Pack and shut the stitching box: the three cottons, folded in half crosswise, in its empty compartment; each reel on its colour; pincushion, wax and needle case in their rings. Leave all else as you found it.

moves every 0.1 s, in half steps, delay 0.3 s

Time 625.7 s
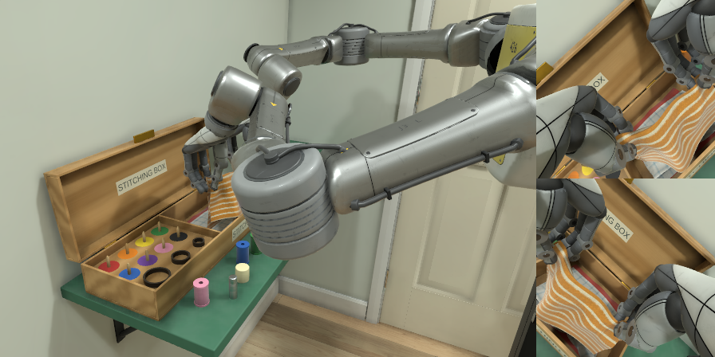C523 R485590475512599495404513524000t518546633i525559636m506559635r489553632e557522540 L470590444512599494580487441000t518452632i526437635m506438634r489442631e505549346

R499520502499500494500t501517493 L503520500496500495500t500488495
R492518504t501517493 L495520504498500496500t500488495
R488518506t501517493 L489518504t500488495
R487518507t501517493 L485518506t500488495
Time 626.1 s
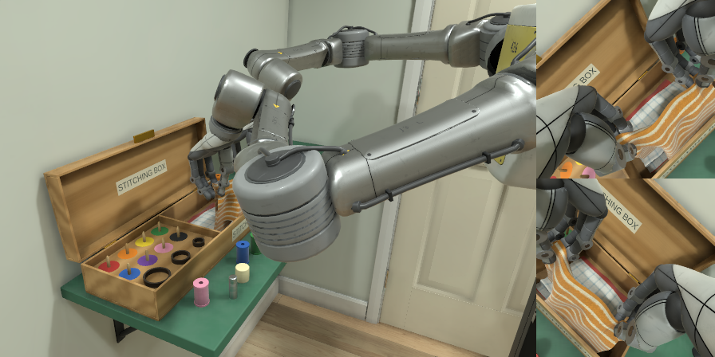C523 R487594475518598494405518524000t518546633i526559636m506559635r489553632e557524539 L473593443516598490579482442000t518452632i526437635m506438634r489442631e505550347

R486518509t501517493 L487518507t500488495
R486518509t501517493 L486518509t500488495
R486518509t501517493 L484518508t500488495
R487518507t501517493 L484518508t500488495
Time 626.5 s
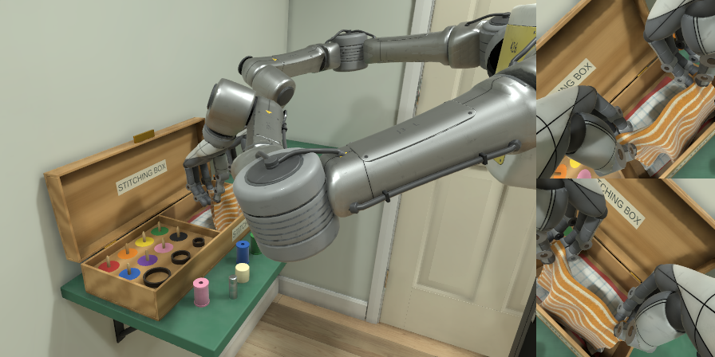C523 R484598476518598494405519524000t518546633i526559636m506559635r489553632e556526538 L470597445517598490579480442000t518452632i526437635m506438634r489442631e505551349

R487518507t501517493 L485518506t500488495
R484518508t501517493 L487518507t500488495
R487518507t501517493 L487518507t500488495
R487518507t501517493 L484518508t500488495
